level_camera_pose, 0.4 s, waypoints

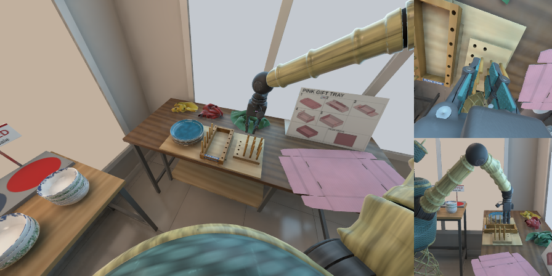R 227 449 557, 0 100 0, 94 0 -35, 22. Base. Head -11 43. Camera 610, 0 68 73, 100 0 0
R557612389500600500594500465022 B500500500 E500500

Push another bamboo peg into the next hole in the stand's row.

R557623389500600500594500465022
